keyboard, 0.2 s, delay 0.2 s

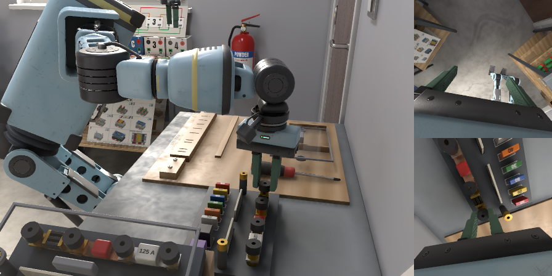R 116 390 696, -1 100 0, -92 -1 40, 24. L -146 209 1744, 0 100 0, 30 0 -95, 110. Base. Camera 1255, 0 39 92, 100 0 0

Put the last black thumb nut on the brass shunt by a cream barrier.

R> e22 x4
